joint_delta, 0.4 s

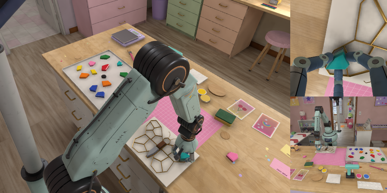R joints 6 33 116 -9 21 -73, 417 -64 35, 2 -7 -100, 26 96 -6, 28, tips 0 -20 146, 20 12 146, -20 11 146. Torso joints 270. Base. Camera -42 -287 891, 48 52 -71, 75 -66 2

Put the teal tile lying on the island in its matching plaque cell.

R500507500496493504485t500507497i491495496m509495496 B500500500
